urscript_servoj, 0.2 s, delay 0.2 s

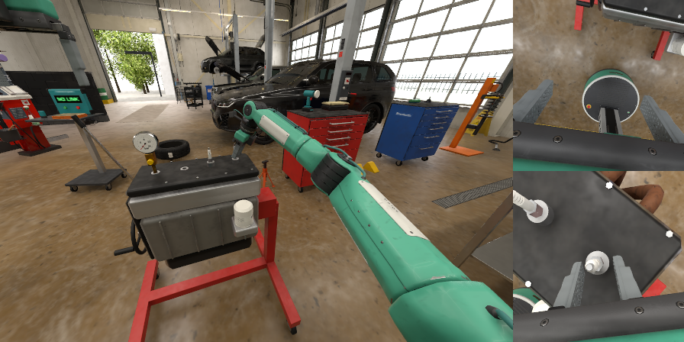R joints 94 18 -65 43 84 -87 -25, 846 -173 43, 28 33 -90, 76 -65 0, 37. L joints 148 16 -135 50 145 -111 21, 614 235 336, 0 0 -100, 0 -100 0, 110. Torso joints 447. Camera 143 -29 336, 84 -28 -47, -32 -95 0
servoj([1.6397, 0.3202, -1.1385, 0.7562, 1.4737, -1.5206, -0.4389]) # right
rq_move(170) # right
servoj([2.5831, 0.2818, -2.3626, 0.8713, 2.5228, -1.9398, 0.3708]) # left
rq_move(0) # left
set_torso([0.447])

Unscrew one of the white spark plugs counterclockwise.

servoj([1.6559, 0.3250, -1.2479, 0.9655, 1.1848, -1.5280, 0.5703]) # right
servoj([2.5825, 0.2826, -2.3625, 0.8739, 2.5222, -1.9374, 0.3715]) # left
